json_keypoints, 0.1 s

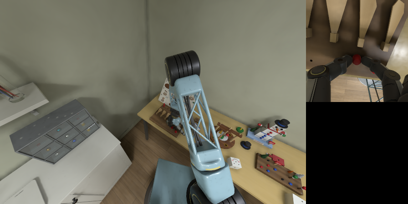R 560 164 843, -1 -2 -100, -26 -96 2, 19, tips 0 -23 176, 30 125 157, 0 20 178, -30 125 157. Base. Camera 17 224 1759, 66 17 -73, 25 -97 0
{"arm": {"points": [561.2, 167.3, 962.5, 565.6, 183.3, 842.1, 555.2, 145.5, 843.0], "thumb": [0.0, -22.9, 175.9], "index": [30.3, 124.6, 156.9], "middle": [0.0, 19.7, 178.4], "ring": [-30.3, 124.9, 156.9]}, "base": [0.0, 0.0, 0.000]}

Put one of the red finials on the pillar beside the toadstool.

{"arm": {"points": [560.3, 167.3, 963.4, 562.5, 175.1, 843.1, 556.6, 153.5, 843.7], "thumb": [0.0, -15.9, 172.9], "index": [30.3, 117.8, 162.7], "middle": [0.0, 7.7, 173.4], "ring": [-30.3, 115.9, 164.9]}}
